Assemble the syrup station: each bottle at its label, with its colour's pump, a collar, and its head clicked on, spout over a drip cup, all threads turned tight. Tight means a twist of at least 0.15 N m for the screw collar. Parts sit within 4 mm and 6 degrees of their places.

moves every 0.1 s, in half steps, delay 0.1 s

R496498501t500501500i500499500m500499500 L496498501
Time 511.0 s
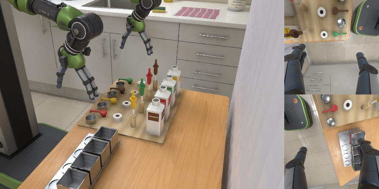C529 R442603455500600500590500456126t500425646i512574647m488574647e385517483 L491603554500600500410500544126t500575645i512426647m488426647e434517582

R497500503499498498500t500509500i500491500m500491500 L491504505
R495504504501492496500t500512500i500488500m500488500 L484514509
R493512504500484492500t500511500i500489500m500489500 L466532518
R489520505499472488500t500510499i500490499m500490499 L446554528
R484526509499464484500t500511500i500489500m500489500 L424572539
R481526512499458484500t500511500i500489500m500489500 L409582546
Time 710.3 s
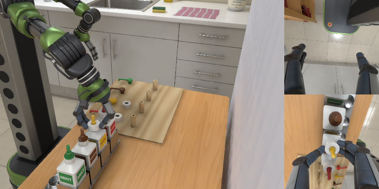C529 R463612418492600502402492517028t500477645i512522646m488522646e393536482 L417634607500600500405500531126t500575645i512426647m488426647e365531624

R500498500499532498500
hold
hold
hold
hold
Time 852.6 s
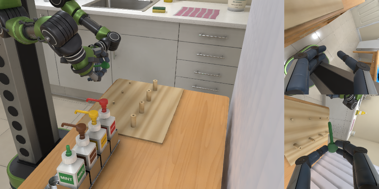C529 R466586464540551576499417556017t500483644i512517646m488518646e383556492 L433633540475569433428440466028t500523646i512478647m488478647e396556611

R516482393453512503500 L468550570524526468500
R513482388451512504500 L470546574524528468500
R508484385452512508500 L472542575524528468500
R503486382453512512500 L473538577524530470500
R498492380455512516500 L475536578525530472500
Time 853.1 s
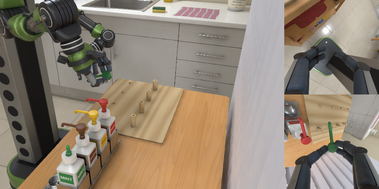C529 R469583441543573553506439579017t500483644i512517646m488518646e388555486 L427643555481584449411464473028t500523646i512478647m488478647e388554613

R491496378455514517500t500517493i500485494m500483494 L478532580526532474500
R485500377456514521500 L478528582524532474500
R477506380459512525500 L479522583524534476500
R469510382463510530500 L479518585524534476500
R462518386466510533500 L482514587525536478500
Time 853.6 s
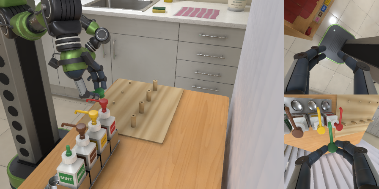C529 R467583415535590525520467592017t500483644i512517646m488518646e394552479 L423650571488594467402484490028t500523646i512478647m488478647e381552615

R456524392469508536500 L484510588525536480500
R452530402472508540500 L486504587526536482500
R451532410475504541500 L486500587527536484500
R454530428480504537500 L488496587527536484500
R462524449486502529500 L487492583525536486500
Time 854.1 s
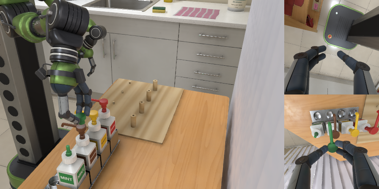C529 R458589393511599505530492595017t500483644i512517646m488518646e400549472 L420651589495599486401497513028t500523646i512478647m488478647e373549617

R473516471491500519500 L490490572522532489500
L492490557519524492500
R493502496 L495494539513516496500
hold
hold
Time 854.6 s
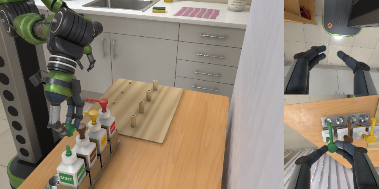C529 R453592388500600500530500595017t500483644i512517646m488518646e402547469 L419650601500600499405500531028t500523646i512478647m488478647e368546618

hold
hold
hold
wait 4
R496504495504502499500
R495510489508504498500
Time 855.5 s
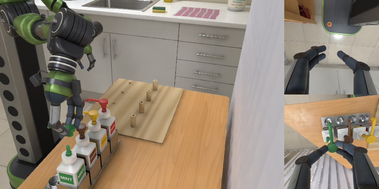C529 R453592388500600500530500595017t500483644i512517646m488518646e402547469 L419650602500600500405500532028t500523646i512478647m488478647e368546618

R491518482510504497500
R489522478512504497500
R491526482509502495500
R492524488505502496500
R497524497
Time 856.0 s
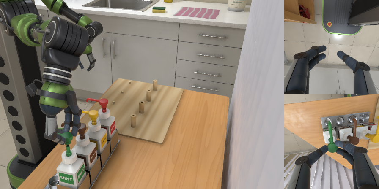C529 R452596384502600506533493594017t500483644i512517646m488518646e403545465 L419650602500600500405500532028t500523646i512478647m488478647e368546618

R496520501
R499514502500500500500
hold
hold
hold
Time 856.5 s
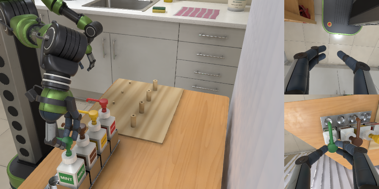C529 R452599384503600507533492594017t500483644i512517646m488518646e403545464 L419650602500600500405500532028t500523646i512478647m488478647e368546618

R498512501
R497518503
R497524503
R497528503
hold
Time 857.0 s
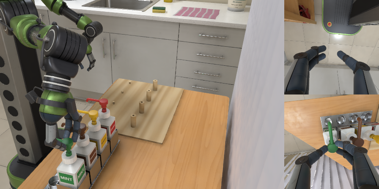C529 R452600384503600507533492594017t500483644i512517645m488518646e403545464 L419650602500600500405500532028t500523646i512478647m488478647e368546618

hold
R499512502t500516494i500484493m500483493
R499506502
R499500502
R499498502
R499496502
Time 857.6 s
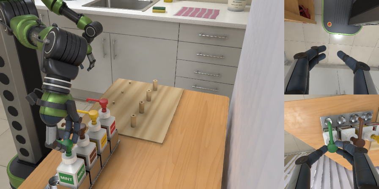C529 R452601384503600507533492594017t500483644i512516645m488517646e403545464 L419650602500600500405500532028t500523646i512478647m488478647e368546618

hold
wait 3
Rt500513495i500489496m500487495
R498496501t500504499i500496499m500496499
Rt500499500i500501500m500501500
R497494503t500498500i500502500m500502500
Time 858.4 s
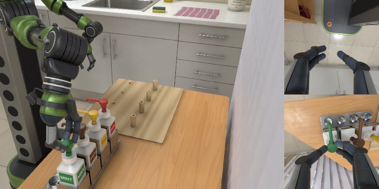C529 R452601384503600507533492594018t500482645i512517645m488518646e403545464 L419650602500600500405500532028t500523646i512478647m488478647e368546618

R493486504t500497500i500503500m500503500
R485474506t500496500i500504500m500504500
R464456513t500487500i500513500m500512500
R444442521i500512500m500512500
R421434528i500510501
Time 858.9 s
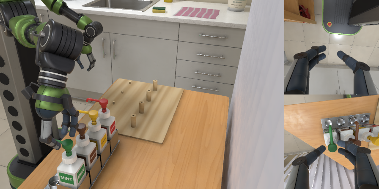C529 R450597384503600507533492594030t500476645i512523646m488523646e401546465 L419650602500600500405500532028t500523646i512478647m488478647e368546618

R406432534t500496500
R401436533
R407440532
R424454526i500501500
R446466520
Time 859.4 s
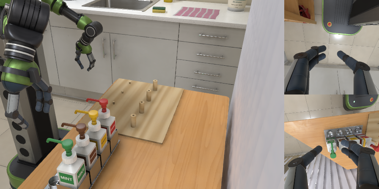C529 R431584390503600507533492594049t500467645i512532647m488533646e392551473 L419650602500600500405500532028t500523646i512478647m488478647e368546618

R468480512
hold
hold
hold
hold
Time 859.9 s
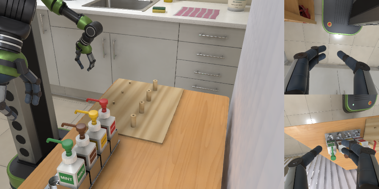C529 R426580392503600507533492594049t500467645i512533647m488533646e389552475 L419650602500600500405500532028t500523646i512478647m488478647e368546618

hold
hold
hold
hold
hold
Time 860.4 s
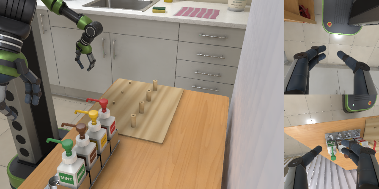C529 R426580392503600507533492594049t500467645i512533647m488533646e389552475 L419650602500600500405500532028t500523646i512478647m488478647e368546618

done
